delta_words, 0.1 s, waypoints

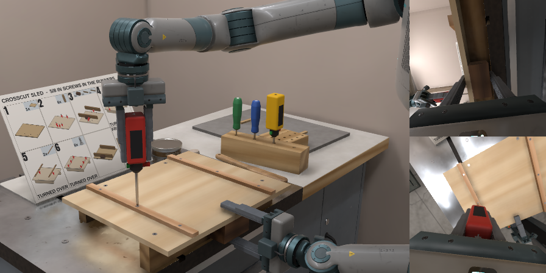R -147 417 1093, 1 100 -1, 97 0 25, 42. L 57 581 1101, -73 0 68, 0 100 0, 70. Base. Camera 624, 0 32 95, 100 -1 0

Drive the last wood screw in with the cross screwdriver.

R down 9 away 1 tipaway 0 close 10 L left 1 away 1 tipnear 1 tipright 1 B500500500
